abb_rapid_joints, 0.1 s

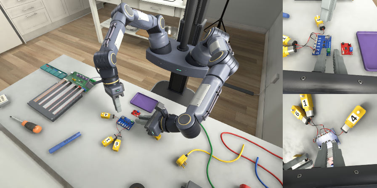R joints -4 64 20 44 -24 60 -136, 707 -41 71, 25 33 -91, -39 -82 -41, 10. L joints 10 76 19 30 22 78 76, 695 66 51, 3 -86 -50, -100 2 -8, 13. Torso joints 425. Camera 989 257 610, -57 -35 -74, -52 85 -1
T_ROB_R: MoveAbsJ [-3.7,63.8,20.4,44.5,-24.1,60.2,-135.7], vmax, fine, tool0;
T_ROB_R: g_MoveTo 10.3;
T_ROB_L: MoveAbsJ [9.9,75.8,19.3,29.6,21.6,77.9,76.1], vmax, fine, tool0;
T_ROB_L: g_MoveTo 13.5;
Set_torso [425.3];

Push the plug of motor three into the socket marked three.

T_ROB_R: MoveAbsJ [-1.9,63.4,20.8,44.8,-20.0,60.9,-127.9], vmax, fine, tool0;
T_ROB_L: MoveAbsJ [11.2,70.3,19.3,39.0,20.0,70.6,67.5], vmax, fine, tool0;
